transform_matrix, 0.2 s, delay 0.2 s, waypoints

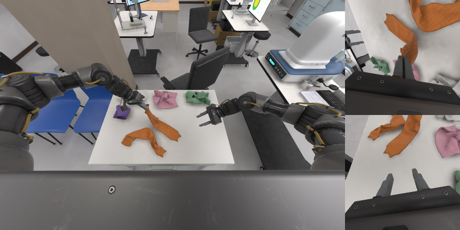R 482 -178 908, -3 72 -69, 96 21 17, 50. L 529 160 986, 0 -51 -86, 32 81 -49, 3. Base. Camera 119 0 1553, 53 0 -85, 0 -100 0
right matrix: -0.266 0.964 -0.030 0.482 0.664 0.206 0.718 -0.178 0.698 0.171 -0.695 0.908; gripper: 0.050
left matrix: -0.948 0.317 -0.004 0.529 0.274 0.813 -0.513 0.160 -0.160 -0.488 -0.858 0.986; gripper: 0.003
base: 0.000 0.000 0.000

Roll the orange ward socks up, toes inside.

right matrix: -0.267 0.963 -0.034 0.482 0.665 0.209 0.717 -0.178 0.697 0.169 -0.697 0.909
left matrix: -0.978 0.200 0.058 0.549 0.149 0.866 -0.477 0.200 -0.145 -0.457 -0.877 0.946; gripper: 0.002
base: 0.001 0.000 -0.001
